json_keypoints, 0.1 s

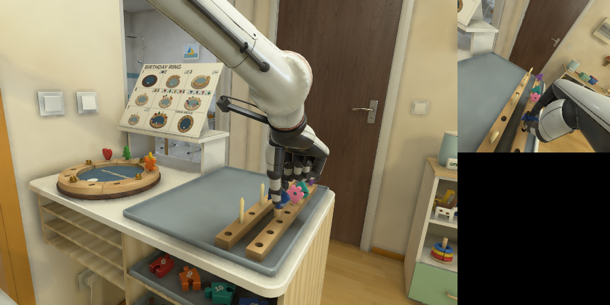R 602 -203 95, 8 10 -99, 100 -6 8, 0, tips 22 53 176, 23 80 178, 9 62 94, -14 58 84, -30 58 76. Base. Camera 53 -385 326, 84 49 -24, 51 -86 4
{"arm": {"points": [592.5, -215.2, 213.8, 592.3, -202.6, 94.0, 612.2, -203.9, 95.6], "thumb": [21.8, 53.1, 176.5], "index": [23.5, 79.5, 178.1], "middle": [9.3, 62.2, 94.1], "ring": [-13.7, 58.0, 83.6], "little": [-30.3, 57.8, 75.6]}, "base": [0.0, 0.0, 0.000]}

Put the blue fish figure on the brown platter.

{"arm": {"points": [589.2, -182.6, 232.7, 588.7, -170.0, 113.0, 608.6, -171.2, 114.4], "thumb": [22.7, 62.2, 173.9], "index": [24.7, 70.7, 175.3], "middle": [9.3, 62.2, 90.1], "ring": [-14.7, 58.9, 80.6], "little": [-30.2, 58.6, 73.5]}, "base": [0.1, 0.1, 0.000]}
